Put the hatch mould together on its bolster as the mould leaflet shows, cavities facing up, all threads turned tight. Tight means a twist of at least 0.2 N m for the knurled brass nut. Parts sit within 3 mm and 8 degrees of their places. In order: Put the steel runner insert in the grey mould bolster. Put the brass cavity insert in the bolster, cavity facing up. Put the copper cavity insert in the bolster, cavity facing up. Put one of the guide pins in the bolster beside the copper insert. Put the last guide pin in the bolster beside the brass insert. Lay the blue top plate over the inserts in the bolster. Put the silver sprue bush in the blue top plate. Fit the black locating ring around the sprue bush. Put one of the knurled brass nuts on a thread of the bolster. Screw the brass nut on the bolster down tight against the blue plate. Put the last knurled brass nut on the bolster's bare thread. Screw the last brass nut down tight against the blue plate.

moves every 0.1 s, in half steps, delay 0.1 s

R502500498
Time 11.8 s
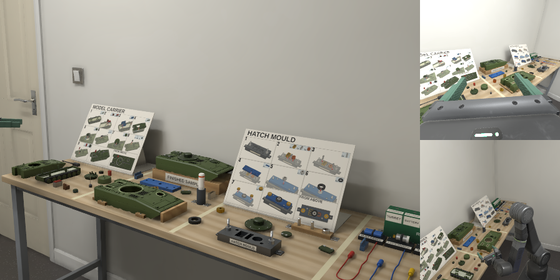C514 R328586651594507533533491406110e283496604

B500498500
B502493500
B504486500
B506478500
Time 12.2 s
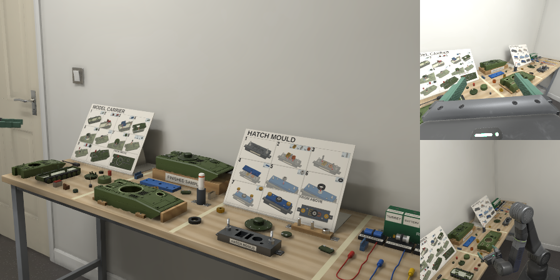C514 R330586650594507533533491406110e284496604

B507471500
B508465500
B510459500
B512454500
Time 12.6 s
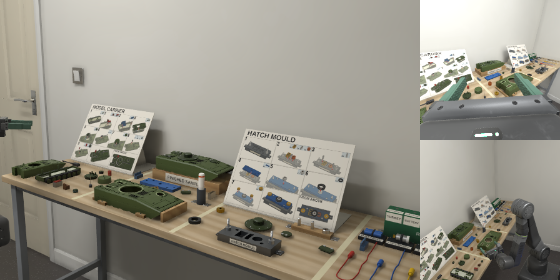C514 R342586643594507533533491406110e295496598

B513449500
B514444500
B515440500
B516437500
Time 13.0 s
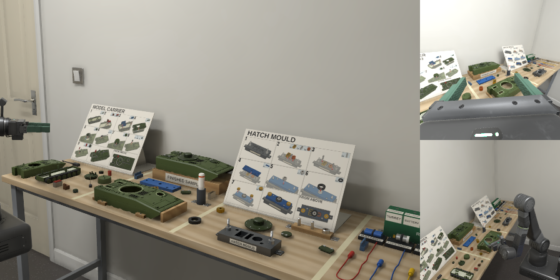C514 R364586632594507533533491406110e316496587

B516435500
B516433500
B517432500
B517432500
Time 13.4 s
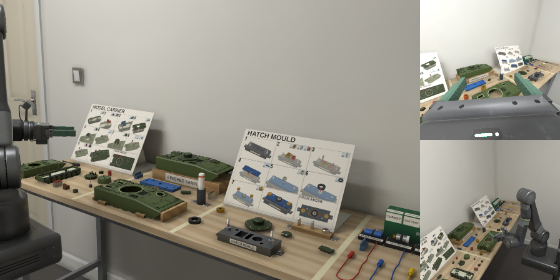C514 R391586618594507533533491406110e342496573

B517433500
B517434500
B516436500
B515439500
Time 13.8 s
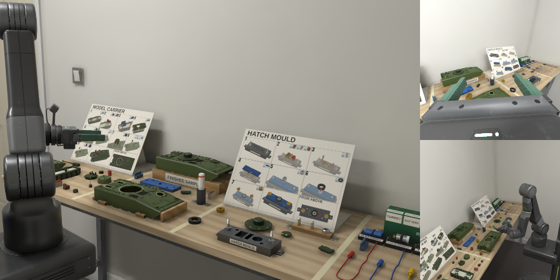C514 R418586604594507533533491406110e370496559

B514442500
B513446500
B512451500
B511457500
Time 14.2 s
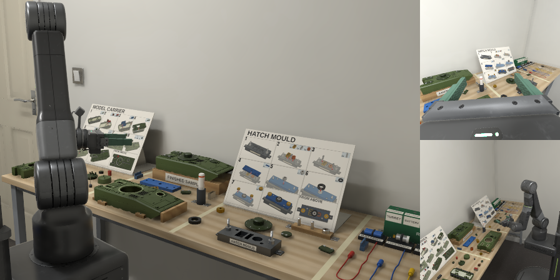C514 R441586591594507533533491406110e393496547

B510462500
B508468500
B506475500
B505482500
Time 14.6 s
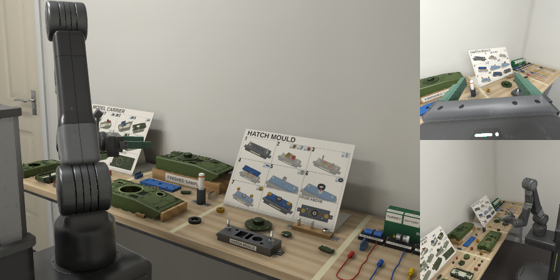C514 R456586584594507533533491406110e409496538

B503489500
hold
hold
hold
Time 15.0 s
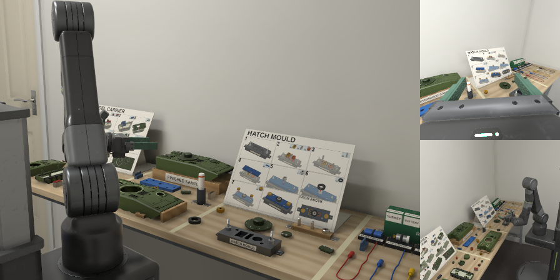C514 R460586582594507533533491406110e414496536

hold
hold
R503480496501504506500
R501456496501508513500
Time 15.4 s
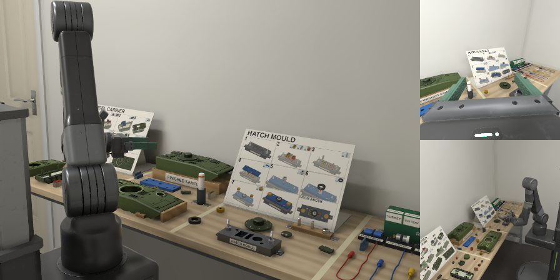C514 R459585582594507532533491406110e414496536

R501430494504510519500
R502416498504512528500
R512420509504514531500
R524436523500516531500
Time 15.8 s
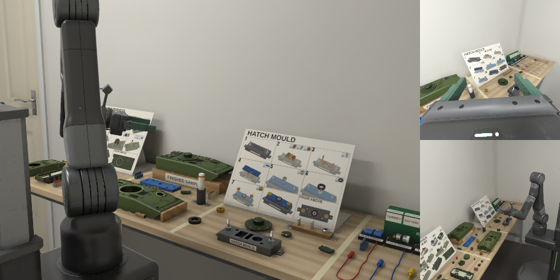C514 R460570582594524524525499403110e423488515

R539460539494520527500
R548482551489520524500
R551500558485518523500
R553510560482516525460
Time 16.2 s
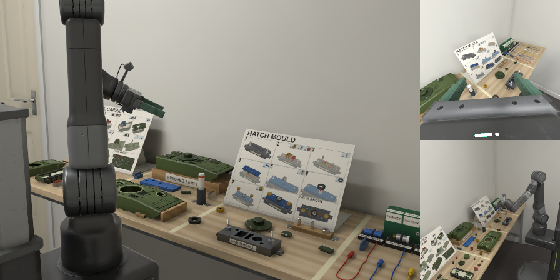C514 R469562591589544509511496401110e428487510

R556518563480510526460
R556526565482506529460
R556532565483502531500
R556536565483496531460
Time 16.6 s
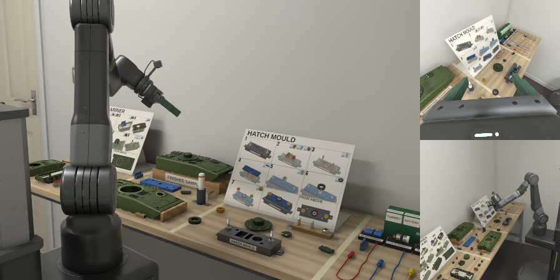C514 R481567606578563494506484402089e430490525

R554542565485492532460
R552546564487490532468
R550548564489486530500
R548552561492482529500
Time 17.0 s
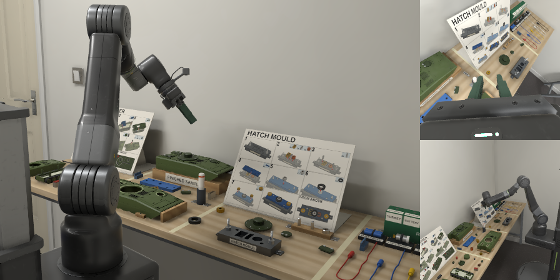C514 R492577621560579490517475405030e437497542

R545556559494480529500
R542560554496478528500
R537566549497478526500
R532568543497476526500
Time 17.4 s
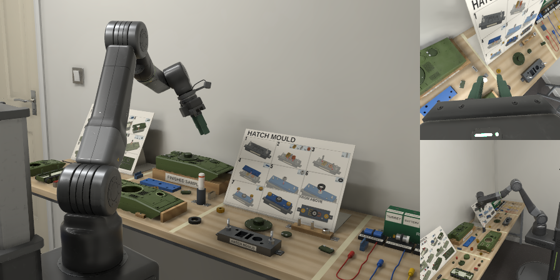C514 R502590634543590493537476410030e445506555

R527572538499474526500
R522576529499474526500
R512578519497474524500
R504580511497474524500
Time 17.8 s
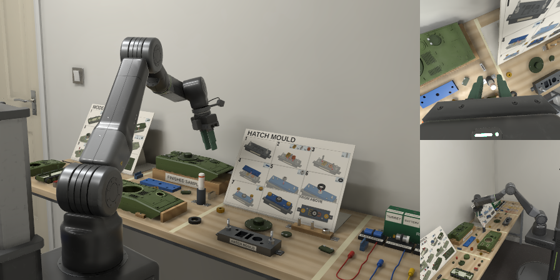C514 R508607643525597497558483420030e454517566

R499580504499474524500
R496576499499474522500
R495566497500478518500
R495554497501482516500
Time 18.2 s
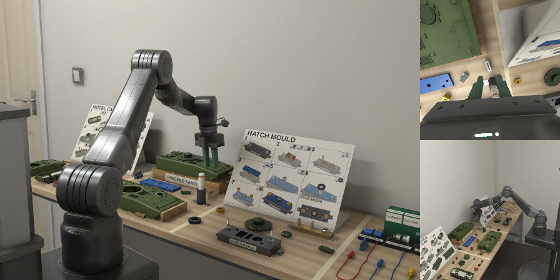C514 R507625644508600499574493433030e460525572

R496538497501486513500
R498524498503492507500
R498510498
hold
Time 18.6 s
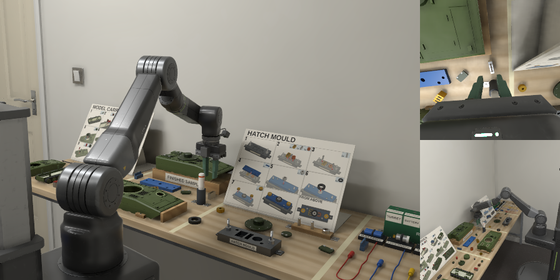C514 R507633644500600500580500440030e464530574

R500498498500500500500
hold
R500500498
R503514496
R507534497
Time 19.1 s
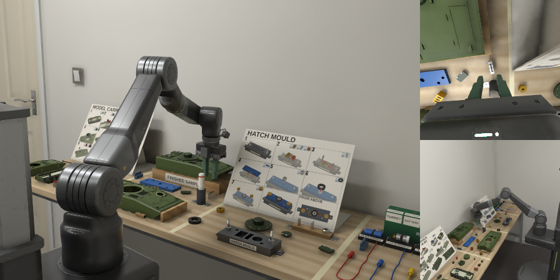C514 R507633644500600500580500440030e464530574

R509548498
R507552497
R505542497
R502532498
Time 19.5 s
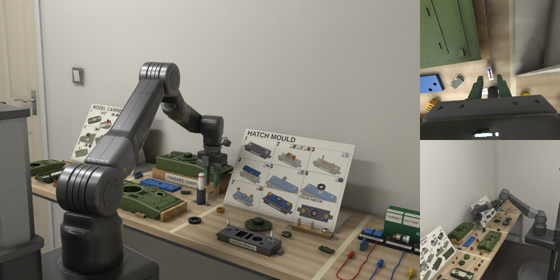C514 R508643644500600500580500440030e466535577

R500524498
R498520498
R498510498
hold
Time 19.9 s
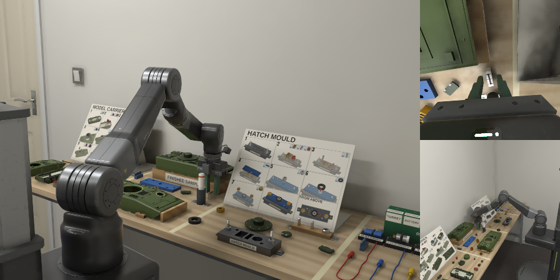C514 R509649644500600500580500440030e467539579

hold
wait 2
R501496496
hold
hold
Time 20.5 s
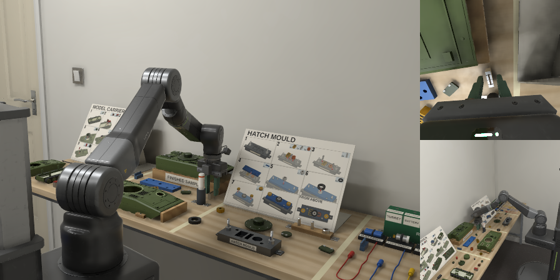C514 R508650644500600500580500440030e467539579

hold
R500498498500502500470
hold
hold
hold
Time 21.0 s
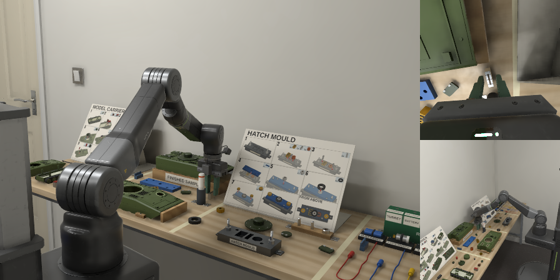C514 R509650644500600500580500439016e467539579

hold
hold
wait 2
R498480498500506500500
R498458498500512500500
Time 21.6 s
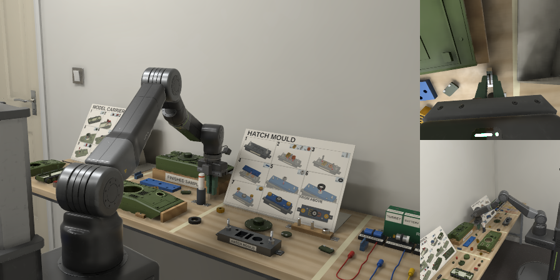C514 R509650644500600500580500439011e467539579

R500440498500524500500
R501430496500534500500
R500422498500536500500
R500422498500536500500
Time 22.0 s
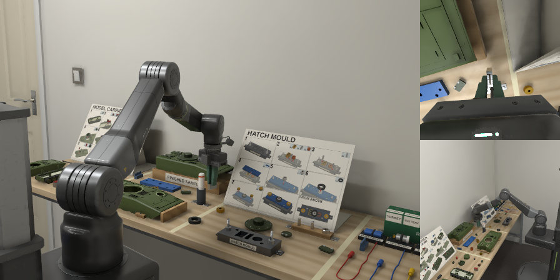C514 R509638644500600500568500427011e465533576

R500424498500538500500
R498424498500538500500
R499424494500538500500
R499426485500538500500
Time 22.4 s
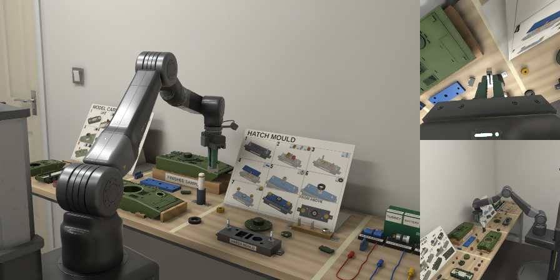C514 R509621644500600500544500410011e464526571

R500430469500536500500
R501438455500536500500
R502450443500538500500
R501460435500538500500
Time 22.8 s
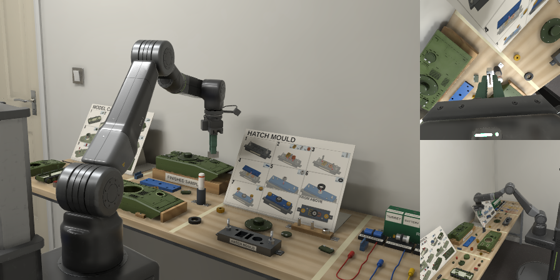C514 R509606638500600500517500401011e462517563

R503468429500538500500
R503474427500536500500
R504482425500536500500
R504486425500538500500
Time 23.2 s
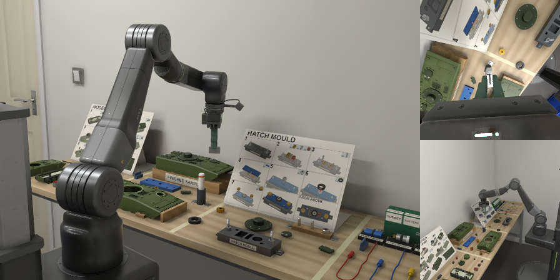C514 R509599623500600500487500401011e460507552

R504488423500538502500
R506492424500538500500
R506496424498536500500
R506498424498536500500
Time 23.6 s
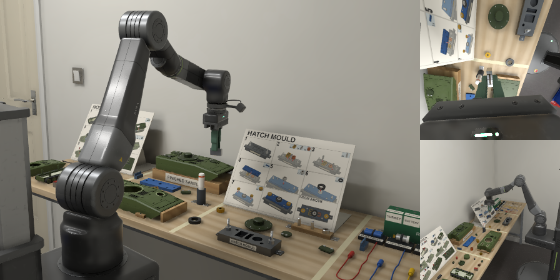C514 R510597607500600500459500409011e458499540

R506500424500538500500
R506502424500538500500
R506504424500536500500
R508506424500536500500
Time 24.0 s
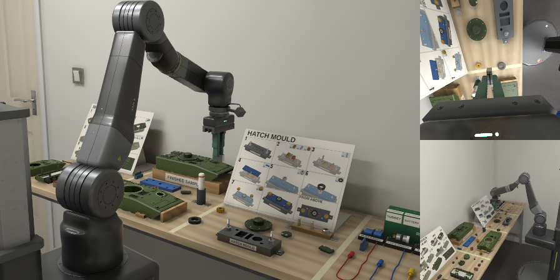C514 R512597590500600500434500424011e457494530

R510508424500538500500
R511510427498538500500
R511514427498538500500
R513516427500538500500
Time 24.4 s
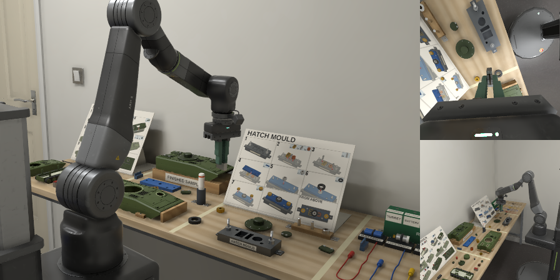C514 R514600573500600500416500446011e456491521

R515518428500536500500
R519520430500536500500
R522524435500538500500
R525530438498538500500
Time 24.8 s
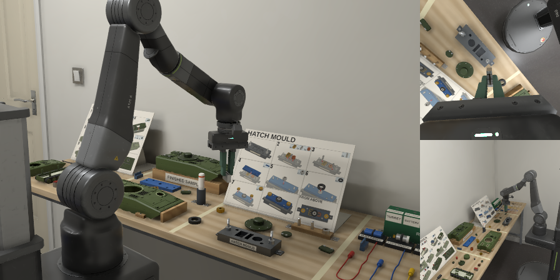C514 R518604558500600501404500473011e457490516

R533538448498538500500
R541542462500538500500
R546544485500536500500
R549544508498536498500
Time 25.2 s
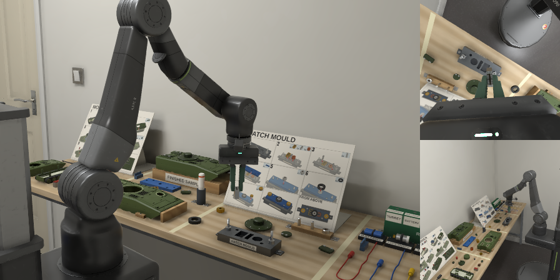C514 R526613546499600500400499502011e464492516

R544544526498538498500
R534544534500538500500
R518554522500536500500
R505564507500536498500
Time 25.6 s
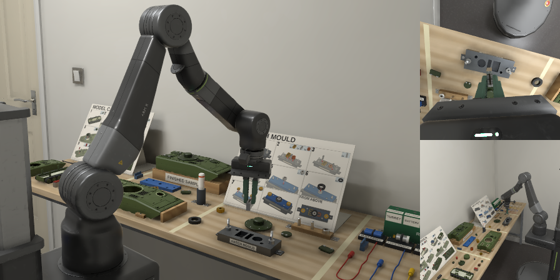C514 R536623551500600500405500531011e476499524

R498558500502532498500
R496548497502524500500
R498534498500518500500
R498522500500512500500
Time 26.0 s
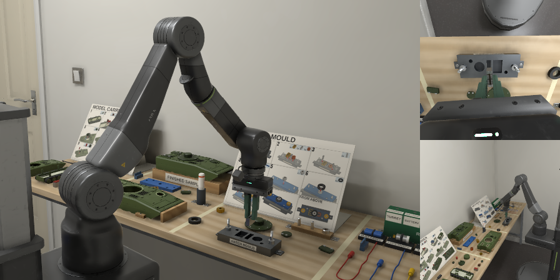C514 R536636552500600500415500552011e483505530

R498510500500506500500
hold
hold
hold
